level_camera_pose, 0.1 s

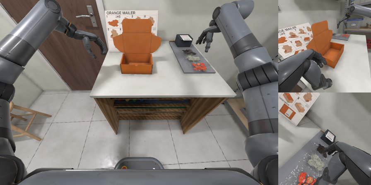R 420 286 643, 2 100 -1, 0 1 100, 96, tips 17 -12 122, 29 106 124, 6 107 125, -18 107 121. L -224 272 512, 35 89 -30, -63 -1 -77, 48, tips 16 -14 123, 26 -79 125, 6 -79 125, -15 -79 121. Base. Head 0 50. Camera 1226, 0 77 64, 100 0 0
R605572411502600499500501600096t500500500i500500500m500500500r500500500 L444568378535589470437499423048t500500500i500500500m500500500r500500500 B500500500 E500500

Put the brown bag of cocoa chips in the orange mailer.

R605571411 Li500499499m500500499 B554500499 E499500
